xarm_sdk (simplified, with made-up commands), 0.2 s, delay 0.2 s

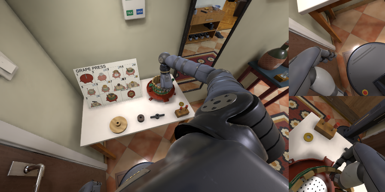R 408 -512 126, 20 -9 -98, -89 40 -22, 1, tips 15 35 124, 16 56 125, 7 45 63, -10 43 55, -22 42 50. L 180 129 60, -48 -8 -87, -87 13 47, 96, tips 15 12 123, 21 -106 124, 4 -106 125, -13 -107 122, -28 -104 102. Base. Head -39 53. Camera 89 -76 743, 48 -36 -80, -63 -78 -2
right.set_servo_cartesian([407.8, -511.6, 126.4, -167.2, 0.1, -114.0])
right.set_gripper_position(11)
right.move_thumb(15.4, 34.5, 124.2)
right.move_index(16.0, 56.3, 125.3)
right.move_middle(6.8, 45.1, 63.0)
right.move_ring(-10.2, 43.3, 55.5)
right.move_little(-21.8, 41.6, 50.5)
left.set_servo_cartesian([179.9, 129.0, 59.8, 151.8, -7.6, -94.2])
left.set_gripper_position(850)
left.move_thumb(15.1, 12.0, 123.1)
left.move_index(21.1, -105.7, 124.2)
left.move_middle(4.0, -106.3, 125.3)
left.move_ring(-12.5, -106.9, 121.6)
left.move_little(-28.1, -104.4, 102.2)
base.move(0.0, 0.0, 0.0)
head.move(-38.9, 52.9)

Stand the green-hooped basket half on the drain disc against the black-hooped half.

right.set_servo_cartesian([407.2, -513.6, 127.1, -167.1, 0.1, -114.1])
right.set_gripper_position(0)
right.move_thumb(16.2, 48.4, 119.4)
right.move_index(17.9, 43.2, 120.5)
right.move_middle(6.8, 45.2, 63.0)
right.move_ring(-10.4, 43.6, 55.3)
right.move_little(-21.4, 41.6, 50.5)
left.set_servo_cartesian([180.1, 129.6, 59.6, 151.8, -7.6, -94.2])
left.move_middle(4.0, -106.2, 125.3)
base.move(-0.1, 0.1, 0.0)
